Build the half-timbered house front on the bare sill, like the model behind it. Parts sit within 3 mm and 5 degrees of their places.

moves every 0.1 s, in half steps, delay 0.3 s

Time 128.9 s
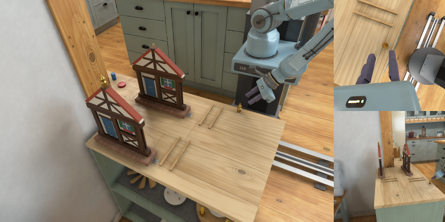C541 R577660445428570505499493600032e663562455

R497508499498500501500
hold
hold
R489512501
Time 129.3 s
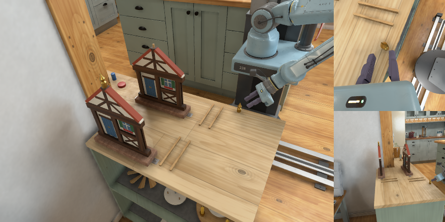C541 R576666446424565500500500600032e674578455

R478524500
R471532499
R470534501
R473530499
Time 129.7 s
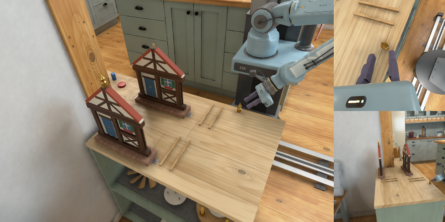C541 R575667446424565500500500600032e674581454

R482522500
R491510500
hold
R500500500
